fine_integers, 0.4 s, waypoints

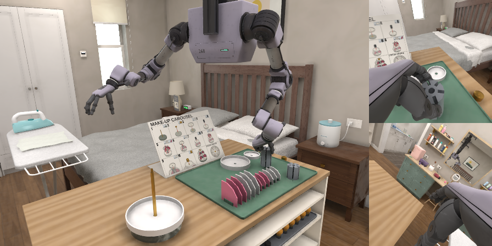R 439 -412 345, 19 2 -98, 98 -7 19, 96, tips 15 -12 123, 26 105 124, 5 106 125, -16 106 122, -40 102 103. L -93 209 103, -48 13 -87, 26 97 0, 49, tips 15 -15 124, 23 -78 125, 5 -80 125, -11 -40 61, -27 -38 55. Base. Camera 1135 635 603, -76 -59 -26, -61 79 -4
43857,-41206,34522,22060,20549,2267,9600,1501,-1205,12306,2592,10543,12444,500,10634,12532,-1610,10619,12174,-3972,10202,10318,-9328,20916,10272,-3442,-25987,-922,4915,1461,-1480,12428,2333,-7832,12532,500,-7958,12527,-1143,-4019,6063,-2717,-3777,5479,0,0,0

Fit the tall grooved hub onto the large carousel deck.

43838,-41205,34480,22043,20584,2245,9600,1499,-1201,12307,2592,10539,12445,500,10631,12533,-1610,10615,12175,-3972,10200,10320,-5394,20983,16828,-2123,-26137,-584,3519,1592,-3165,12139,2238,-6890,12423,500,-6984,12333,-1145,-4120,5690,-2718,-3876,5222,-8,-6,1
